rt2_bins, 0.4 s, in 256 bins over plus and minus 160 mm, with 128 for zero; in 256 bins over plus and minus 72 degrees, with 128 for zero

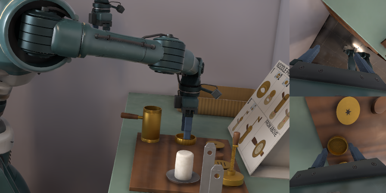R 557 -38 848, 1 0 -100, -39 -92 0, 68. L 415 424 1049, 0 0 -100, 0 -100 0, 110. Base. Camera -181 -1300 1328, 41 88 -25, 91 -40 7

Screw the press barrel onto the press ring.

0 113 134 184 128 128 144 74 128 128 128 128 128 128 0 128 128 128
